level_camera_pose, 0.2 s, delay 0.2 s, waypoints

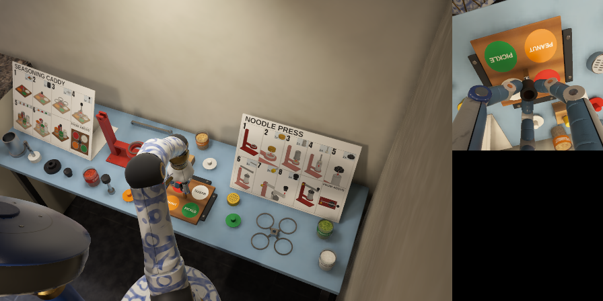R -224 1340 880, -5 100 5, -38 -6 92, 19, tips 0 -17 146, 16 9 146, -15 8 145. Base. Camera 2195, -4 79 61, 100 5 0
R444835470495600505462494592019t500500500i500500500m500500500 B500500500

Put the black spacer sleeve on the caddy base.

R444837470495600505462493592003t500504498i494496497m504498498
